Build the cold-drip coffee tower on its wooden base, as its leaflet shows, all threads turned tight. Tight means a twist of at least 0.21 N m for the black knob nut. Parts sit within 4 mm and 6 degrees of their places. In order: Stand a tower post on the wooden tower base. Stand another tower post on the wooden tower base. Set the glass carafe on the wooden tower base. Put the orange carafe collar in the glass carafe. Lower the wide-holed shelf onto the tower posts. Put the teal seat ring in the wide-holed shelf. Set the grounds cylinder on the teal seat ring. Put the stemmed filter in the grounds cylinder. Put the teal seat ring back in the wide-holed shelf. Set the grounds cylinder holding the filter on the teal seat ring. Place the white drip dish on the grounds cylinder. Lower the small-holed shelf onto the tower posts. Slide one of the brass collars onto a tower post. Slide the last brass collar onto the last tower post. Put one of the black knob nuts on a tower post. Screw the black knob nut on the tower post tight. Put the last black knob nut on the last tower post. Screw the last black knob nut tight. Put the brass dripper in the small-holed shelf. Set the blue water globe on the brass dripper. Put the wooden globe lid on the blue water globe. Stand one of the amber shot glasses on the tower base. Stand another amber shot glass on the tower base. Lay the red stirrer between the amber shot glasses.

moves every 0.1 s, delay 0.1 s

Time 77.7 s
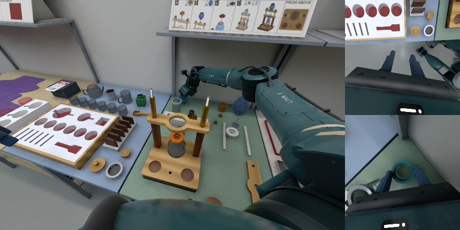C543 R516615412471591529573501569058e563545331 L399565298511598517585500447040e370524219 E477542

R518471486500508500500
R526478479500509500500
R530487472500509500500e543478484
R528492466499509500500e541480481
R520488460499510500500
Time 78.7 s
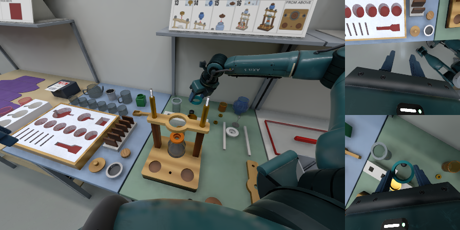C543 R528590374484591538593500537058e598528315 L399565298511598517585500447040e370524219 E477542

R484470460499510499500
R483470460499510499500
R482470460499509500500
R482471460499509500500e491480501
R481471459500509500500
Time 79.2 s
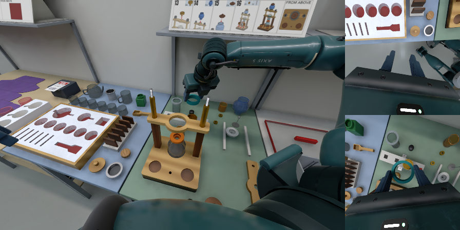C543 R519574353492591540598500520058e596520314 L399565298511598517585500447040e370524219 E477542

R481470459500509500500
R481470459499509500500
R481472459499509500500
R480475459499508499500e473469501
R481480461499507499500e471470499
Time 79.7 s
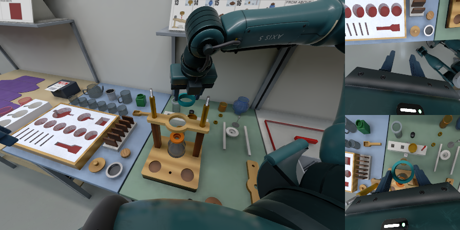C543 R510561333498591541600500505058e586507315 L399565298511598517585500447040e370524219 E477542

R484493467499506500500e474478500
R488507475499505500500
R492516485499504500500
R496520492499503500500
R499519497500502500500
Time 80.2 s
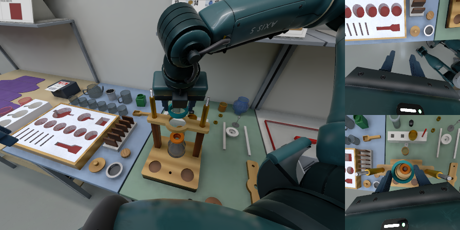C543 R504565321502591541600499496058e575501316 L399565298511598517585500447040e370524219 E477542

R500513499
R500507499
hold
R500501501
hold
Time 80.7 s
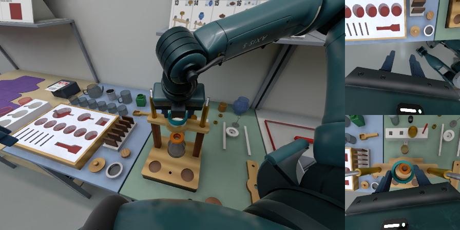C543 R504568322502591541600499495058e574502318 L399565298511598517585500447040e370524219 E477542

R500500500
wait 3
R500501501
R500503501499500501500
R501505502
R501504501
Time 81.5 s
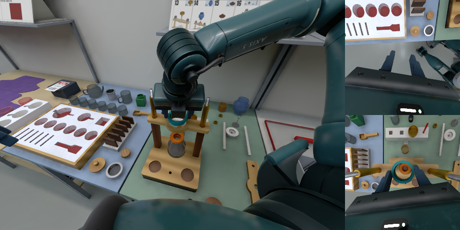C543 R505569322502592540600500495058e574503318 L399565298511598517585500447040e370524219 E477542

R500502500
R500503500
R500505500
R500506500
R500505500
